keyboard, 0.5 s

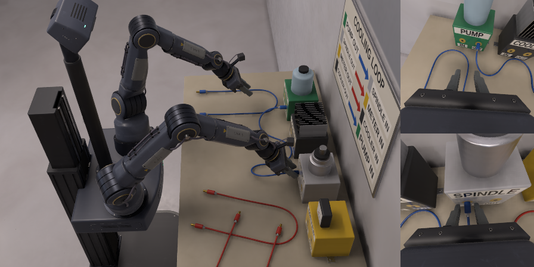R 256 1326 1073, 63 77 1, 1 0 -100, 32. L 118 1250 1443, 64 76 9, 14 0 -99, 32. Base. Camera 1386, -5 72 69, 100 6 0

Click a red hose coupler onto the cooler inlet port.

R> a20 r17 x3
